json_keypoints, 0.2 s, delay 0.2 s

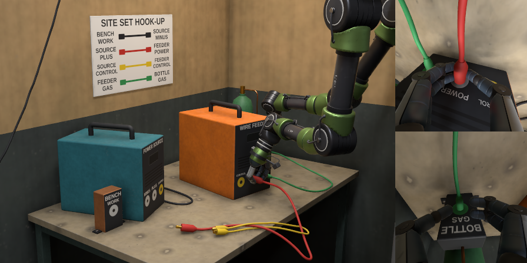R 649 -356 89, 21 3 -98, -2 100 3, 27, tips 0 -23 130, 12 22 130, -12 22 130. L 483 18 69, 28 -31 -91, 21 94 -26, 16, tips 0 16 144, 12 -17 146, -12 -18 145. Base. Camera -478 1659 712, 59 -77 -24, -80 -60 0
{"right": {"points": [624.1, -359.4, 205.9, 650.0, -379.3, 88.0, 649.0, -332.1, 89.3], "thumb": [0.0, -22.5, 129.7], "index": [11.5, 21.8, 130.3], "middle": [-11.5, 21.8, 130.4]}, "left": {"points": [449.6, 54.8, 177.9, 487.0, 35.0, 64.2, 479.6, 0.6, 73.5], "thumb": [0.0, 15.9, 143.5], "index": [11.5, -17.2, 146.3], "middle": [-11.5, -18.0, 145.1]}, "base": [0.0, 0.0, 0.000]}

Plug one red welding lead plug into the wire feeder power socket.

{"right": {"points": [627.0, -359.7, 203.8, 652.6, -379.7, 85.9, 651.6, -332.4, 87.2], "thumb": [0.0, -22.4, 129.0], "index": [11.5, 21.9, 130.2], "middle": [-11.5, 22.6, 130.8]}, "left": {"points": [442.5, 55.4, 178.4, 479.8, 28.7, 67.0, 475.4, 8.1, 72.6], "thumb": [0.0, -11.3, 128.3], "index": [11.5, 7.4, 135.1], "middle": [-11.5, 3.8, 136.2]}, "base": [1.0, -0.1, 0.000]}
